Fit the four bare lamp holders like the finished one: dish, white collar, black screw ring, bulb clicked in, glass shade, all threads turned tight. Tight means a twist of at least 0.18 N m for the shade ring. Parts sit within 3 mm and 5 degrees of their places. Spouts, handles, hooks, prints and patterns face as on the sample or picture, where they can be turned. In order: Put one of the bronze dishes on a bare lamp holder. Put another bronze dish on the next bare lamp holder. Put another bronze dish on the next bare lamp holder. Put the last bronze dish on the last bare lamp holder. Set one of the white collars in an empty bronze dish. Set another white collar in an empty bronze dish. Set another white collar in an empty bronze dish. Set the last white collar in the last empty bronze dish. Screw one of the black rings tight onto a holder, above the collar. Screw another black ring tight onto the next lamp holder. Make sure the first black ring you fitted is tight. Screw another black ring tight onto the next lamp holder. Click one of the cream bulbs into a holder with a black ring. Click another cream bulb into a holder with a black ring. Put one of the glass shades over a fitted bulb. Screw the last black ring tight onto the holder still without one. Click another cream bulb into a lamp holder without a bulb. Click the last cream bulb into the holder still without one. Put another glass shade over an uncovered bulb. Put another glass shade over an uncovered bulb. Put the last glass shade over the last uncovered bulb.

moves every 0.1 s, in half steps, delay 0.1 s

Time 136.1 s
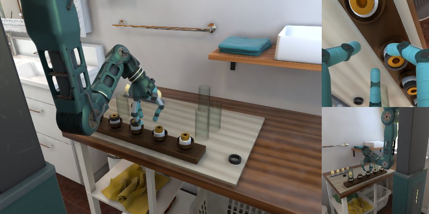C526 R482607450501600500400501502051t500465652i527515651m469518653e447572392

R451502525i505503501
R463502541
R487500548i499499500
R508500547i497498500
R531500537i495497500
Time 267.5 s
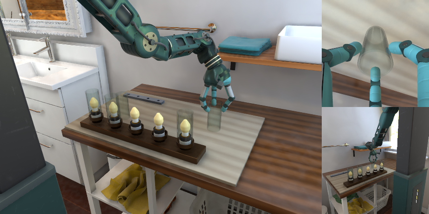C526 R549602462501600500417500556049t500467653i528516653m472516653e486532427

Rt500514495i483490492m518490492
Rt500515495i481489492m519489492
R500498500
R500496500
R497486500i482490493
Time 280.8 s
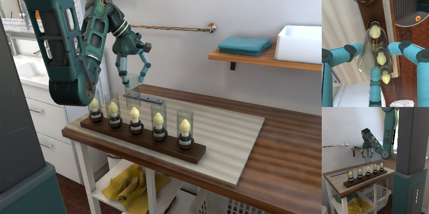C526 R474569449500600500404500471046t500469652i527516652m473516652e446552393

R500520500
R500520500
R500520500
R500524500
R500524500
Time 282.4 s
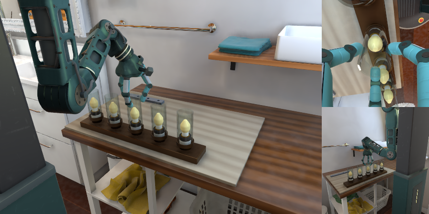C526 R474587449500600500404500471046t500469652i527516652m473516652e444552383

R500514500
hold
R500502500
hold
hold
R500504500t500507498i491495497m510495497
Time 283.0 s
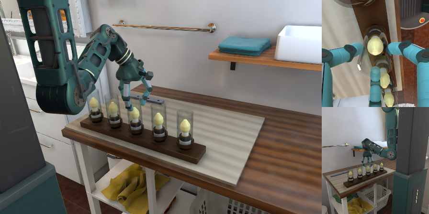C526 R474590449500600500404500471046t500469652i527516652m473516652e444552382

R500508500t500500499i499500500m501500500
Rt500499500i501500500m499500500
Rt500499500i501501500m499501500
Rt500498500i502501500m498501500
Rt500498500i502501500m498501500
Rt500494500i505503500m495503500
hold
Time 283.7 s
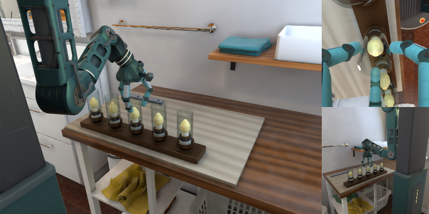C526 R474591449500600500404500471051t500466652i530517652m471517652e444552382

hold
R500486500
R500470500
R500462500
R501462502
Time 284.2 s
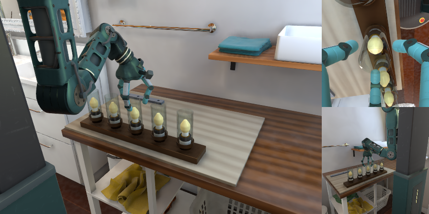C526 R474588449500600500404500471062t500461652i534520652m466520652e444552383

R505462506500502500500
R511466511
R519470518
R525472526
R531468534
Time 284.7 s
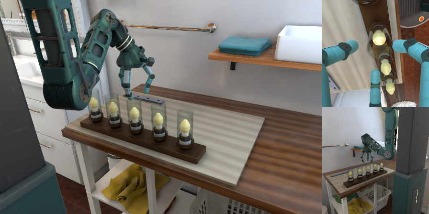C526 R476579451500600500404500472062t500461652i534520652m466520652e446552389

R539462541
R546452550
R553446555
R550448552
R544456544500498500500
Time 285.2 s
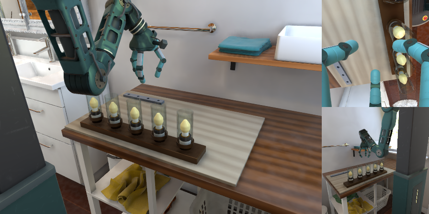C526 R487568463500600500404500472062t500461652i534520652m466520652e452550408

R531468534
R519478521
R509490508
hold
R500500500
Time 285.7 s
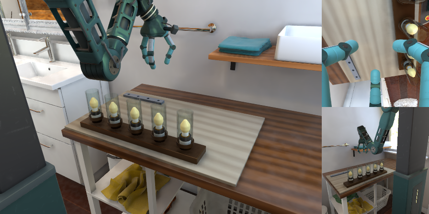C526 R495560471500600500404500471062t500461652i534520652m466520652e459545420

hold
hold
hold
hold
hold
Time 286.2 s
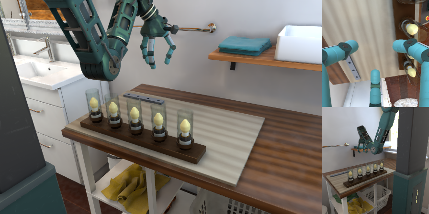C526 R495560471500600500404500471062t500461652i534520652m466520652e459546420

hold
hold
hold
hold
hold
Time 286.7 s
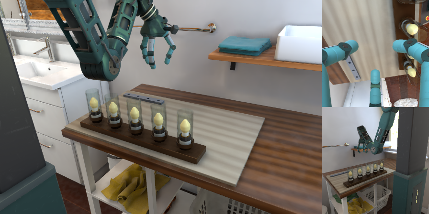C526 R495560471500600500404500471062t500461652i534520652m466520652e459546420

done
